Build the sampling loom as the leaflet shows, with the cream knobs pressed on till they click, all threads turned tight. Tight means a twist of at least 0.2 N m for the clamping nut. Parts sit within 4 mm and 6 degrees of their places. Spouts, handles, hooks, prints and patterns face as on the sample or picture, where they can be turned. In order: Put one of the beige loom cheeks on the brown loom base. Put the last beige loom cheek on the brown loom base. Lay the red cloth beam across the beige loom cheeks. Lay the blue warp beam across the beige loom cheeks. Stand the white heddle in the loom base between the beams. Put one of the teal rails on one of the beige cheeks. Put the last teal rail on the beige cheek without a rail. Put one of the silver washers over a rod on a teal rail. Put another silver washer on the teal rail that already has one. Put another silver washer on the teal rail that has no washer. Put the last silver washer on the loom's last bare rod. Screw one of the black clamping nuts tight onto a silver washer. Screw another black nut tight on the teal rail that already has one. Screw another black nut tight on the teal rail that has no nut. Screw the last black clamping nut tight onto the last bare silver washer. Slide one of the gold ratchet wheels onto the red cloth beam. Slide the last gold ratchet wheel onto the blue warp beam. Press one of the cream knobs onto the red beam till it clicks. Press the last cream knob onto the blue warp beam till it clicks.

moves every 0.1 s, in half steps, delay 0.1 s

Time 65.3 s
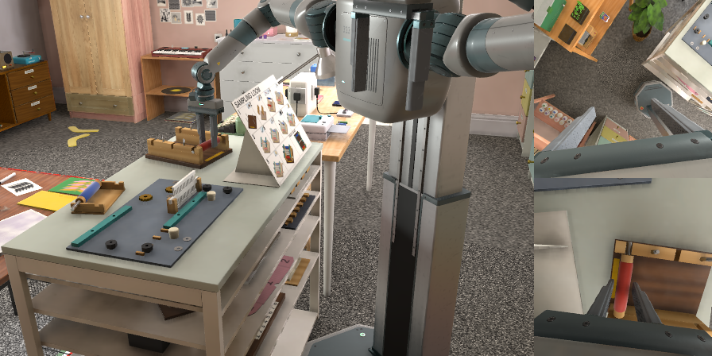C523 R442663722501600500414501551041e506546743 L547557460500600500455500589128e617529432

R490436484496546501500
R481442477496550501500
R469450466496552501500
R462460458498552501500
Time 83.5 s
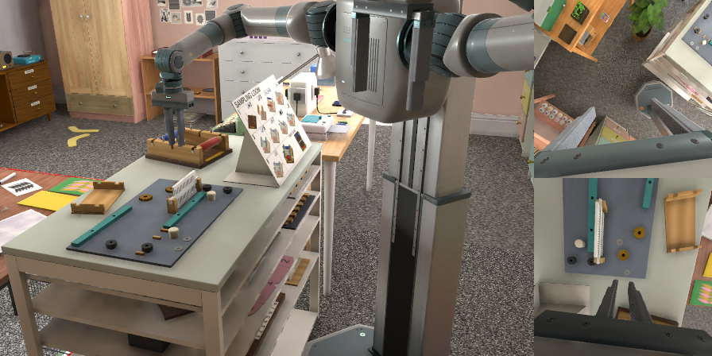C523 R425643659499600500407499537023e476554726 L547557460500600500455500589128e617529432

R544496353500494500500
R544504358
R539522374500494500500
R532538398498494501500
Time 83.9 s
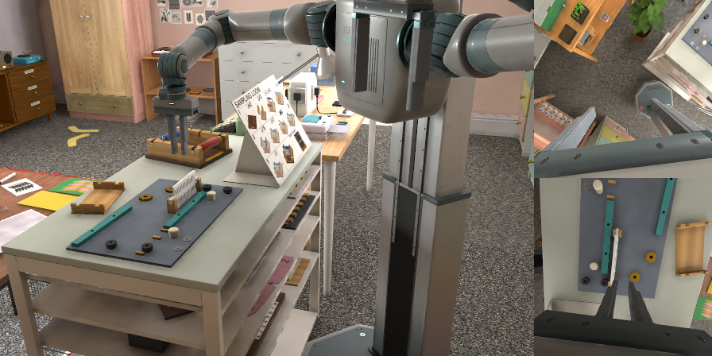C523 R431642637499600501406499534023e464558715 L547557460500600500455500589128e617529432

R521544433
R513542464498496501500
R506532487
R503522497
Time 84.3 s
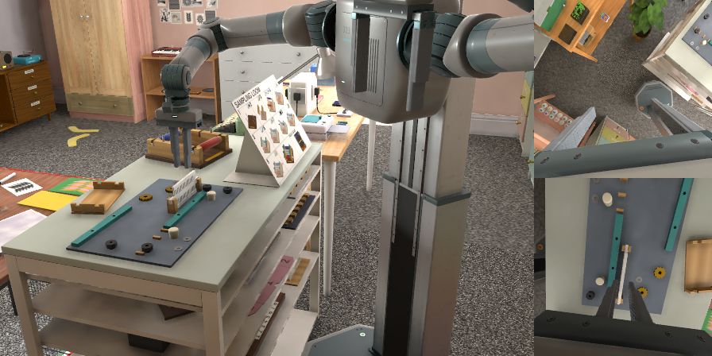C523 R434649626499600500405499532023e457563706 L547557460500600500455500589128e618529432

hold
R502506499
Re497496497
hold
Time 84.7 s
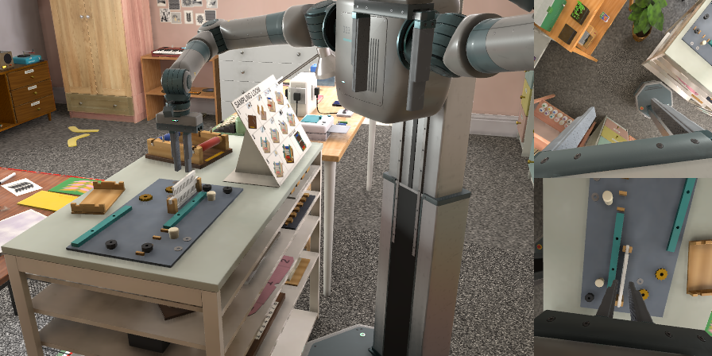C523 R434651625499600500405499531023e457564705 L547557460500600500455500589128e618529432

hold
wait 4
R501500502
R499500504
hold
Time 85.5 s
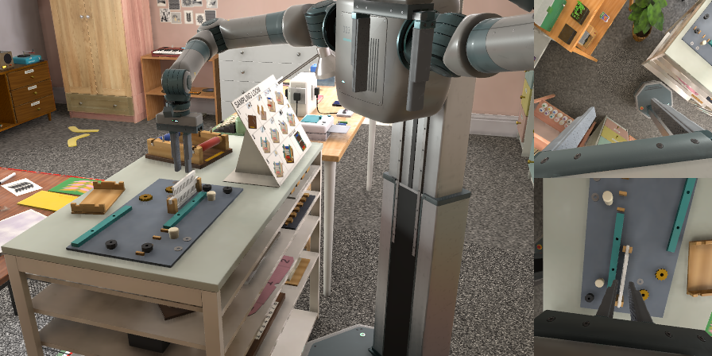C523 R434651625499600500405499531023e457563705 L547557460500600500455500589128e618529432

hold
hold
hold
R502520499
R502540499
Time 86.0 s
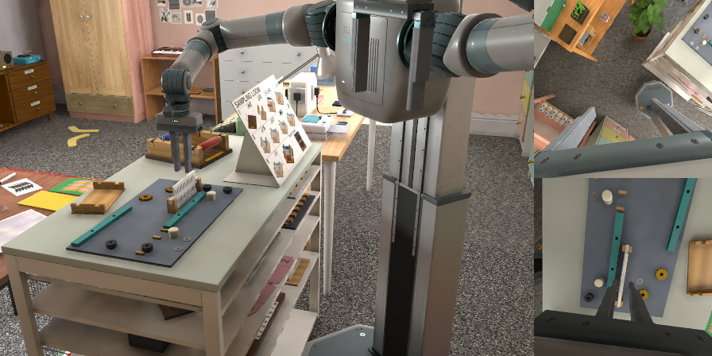C523 R434651626499600500405499531023e457563706 L547557460500600500455500589128e618529432

R502556499
R502558499
R503546501500500500500
R503534501
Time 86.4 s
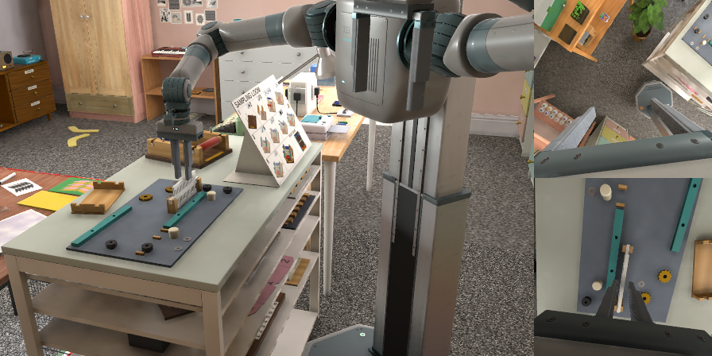C523 R434658625499600500405499531023e456566704 L547557460500600500455500589128e618529432

R503520501
hold
hold
R503500501500500500476
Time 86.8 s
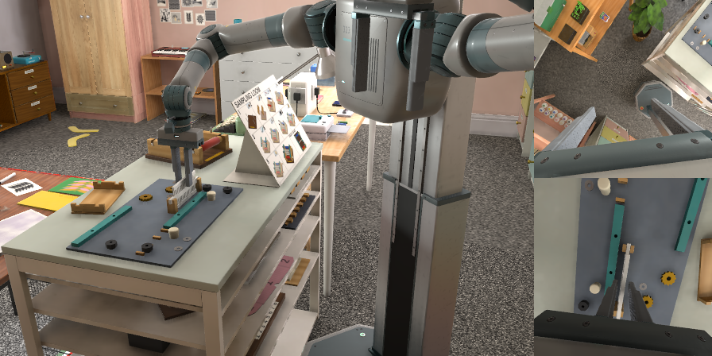C523 R434663625499600500405499531023e456568703 L547557460500600500455500589128e618529432

hold
hold
hold
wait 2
R501474502
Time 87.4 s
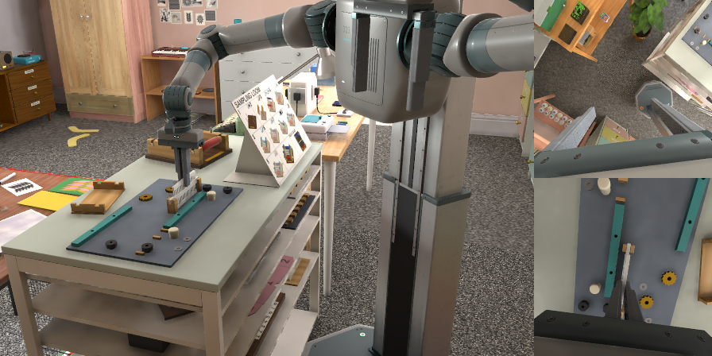C523 R434663625499600500405499531006e456568703 L547557460500600500455500589128e618529432

R499450504
R497418522500502500500
R496402550500506500500
R492406587500508500500
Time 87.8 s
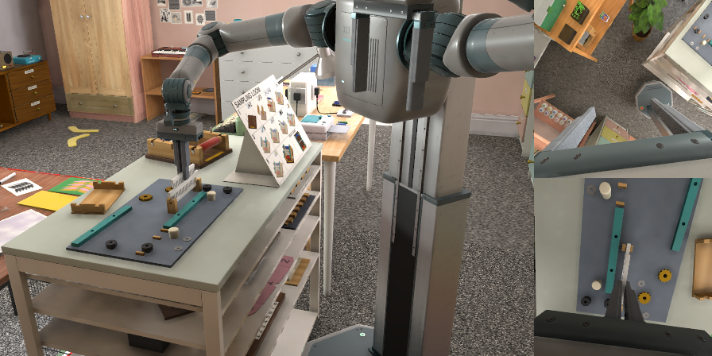C523 R433656627499600500405499532006e457566705 L547557460500600500455500589128e618529432

R490426624501508497500
R487446644501506497500
R485464653499506498500
R484472656500506500500
